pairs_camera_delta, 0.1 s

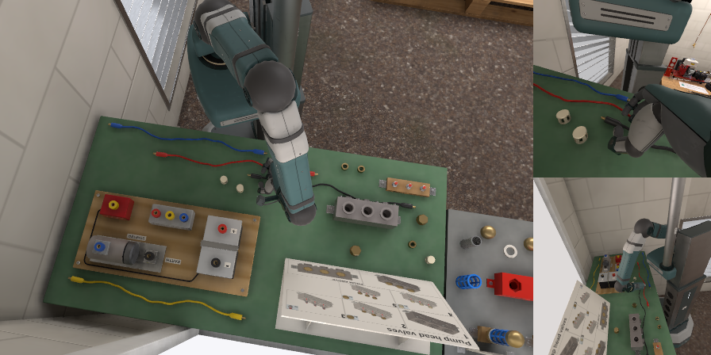R -17 3 1201, -54 15 83, 19 -94 29, 14, tips 17 27 107, 18 67 108, 6 43 74. Base. Camera 1174, 1 -30 -96

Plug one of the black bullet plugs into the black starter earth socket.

position x=+0 y=+1 z=+1 rotation rx=-0.2 ry=+0.4 rz=-0.4 grip=+1 thumb thumb_x=+0 thumb_y=+0 thumb_z=+0 index index_x=+0 index_y=+0 index_z=+0 middle middle_x=+0 middle_y=+0 middle_z=+0 | base forward=+0 left=+0 turn_left=+0.0
